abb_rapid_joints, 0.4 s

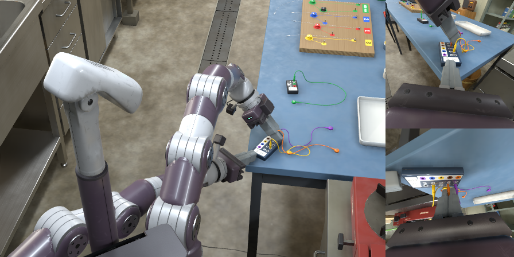R joints 44 56 -1 68 135 -70 -62, 324 -649 42, -51 -42 -75, 64 -77 0, 5. L joints -69 78 24 11 136 14 40, 308 -551 16, 20 -95 -23, -98 -20 0, 0. Torso joints 606. Camera -773 171 1216, 68 -34 -65, -46 -89 -2
T_ROB_R: MoveAbsJ [44.0,56.0,-0.6,68.2,135.3,-69.6,-62.4], vmax, fine, tool0;
T_ROB_R: g_MoveTo 4.7;
T_ROB_L: MoveAbsJ [-68.8,78.1,23.9,11.5,136.3,13.5,40.5], vmax, fine, tool0;
T_ROB_L: g_MoveTo 0.0;
Set_torso [606.4];

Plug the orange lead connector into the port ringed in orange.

T_ROB_R: MoveAbsJ [44.0,55.4,-0.1,69.3,135.3,-68.8,-61.7], vmax, fine, tool0;
T_ROB_R: g_MoveTo 0.0;
T_ROB_L: MoveAbsJ [-68.8,79.4,26.8,6.6,139.2,14.5,38.0], vmax, fine, tool0;
T_ROB_L: g_MoveTo 40.0;
Set_torso [610.2];
